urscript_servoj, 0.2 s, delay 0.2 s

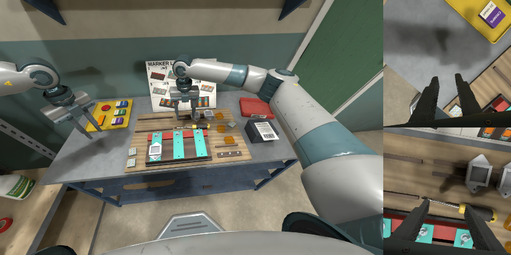R joints 85 18 -84 89 86 -94 71, 628 -30 98, -1 1 -100, 0 -100 -1, 71. L joints 116 62 -117 117 -81 82 -77, 518 368 148, 0 0 -100, 78 -62 0, 33. Torso joints 632. Base. Camera 133 -7 574, 65 -7 -76, -11 -99 0
servoj([1.4903, 0.3119, -1.4694, 1.5615, 1.4994, -1.6420, 1.2405]) # right
rq_move(114) # right
servoj([2.0322, 1.0886, -2.0467, 2.0397, -1.4138, 1.4226, -1.3501]) # left
rq_move(189) # left
set_torso([0.632])
set_base([0.000, 0.000, 0.0000])

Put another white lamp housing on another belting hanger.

servoj([1.4864, 0.3542, -1.4865, 1.3591, 1.4780, -1.6011, 0.9976]) # right
servoj([2.0308, 1.0893, -2.0476, 2.0398, -1.4151, 1.4214, -1.3506]) # left
set_torso([0.633])
set_base([0.000, 0.000, -0.0003])
